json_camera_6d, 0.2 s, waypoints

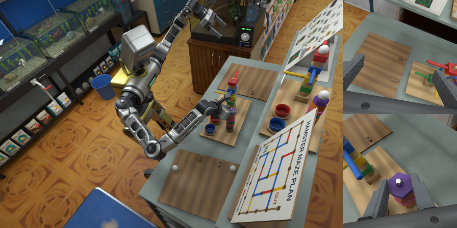R 301 -18 1044, 74 4 67, 52 59 -61, 35. L 276 -464 1140, 81 54 22, -34 75 -57, 110. Base. Camera 1010, -16 -64 -75
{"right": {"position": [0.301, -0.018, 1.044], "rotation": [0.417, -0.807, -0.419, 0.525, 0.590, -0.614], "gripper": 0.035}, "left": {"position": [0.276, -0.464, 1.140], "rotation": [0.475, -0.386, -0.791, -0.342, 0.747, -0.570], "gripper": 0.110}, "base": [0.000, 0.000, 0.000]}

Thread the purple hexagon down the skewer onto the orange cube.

{"right": {"position": [0.301, -0.018, 1.044], "rotation": [0.418, -0.806, -0.419, 0.525, 0.591, -0.613], "gripper": 0.000}, "left": {"position": [0.276, -0.464, 1.140], "rotation": [0.475, -0.386, -0.791, -0.342, 0.747, -0.570], "gripper": 0.110}, "base": [0.000, 0.000, 0.000]}
